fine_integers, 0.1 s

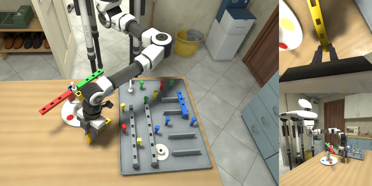R 803 -99 49, 21 -18 -96, 63 78 0, 21. Base. Camera 1158 36 761, -62 11 -78, 10 99 5
80299,-9909,4933,9552,27109,-1422,2092,0,0,0

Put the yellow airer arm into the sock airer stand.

80198,-9851,5237,9553,27110,-1420,0,0,7,1
